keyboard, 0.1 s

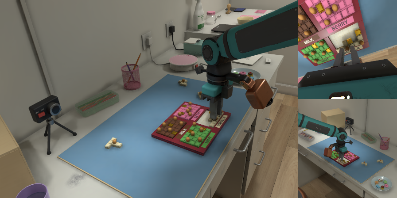R 185 476 695, 0 100 0, 71 0 70, 20. Camera 527, -4 50 87, 100 9 0

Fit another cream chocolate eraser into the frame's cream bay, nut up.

> r5 w12 e1
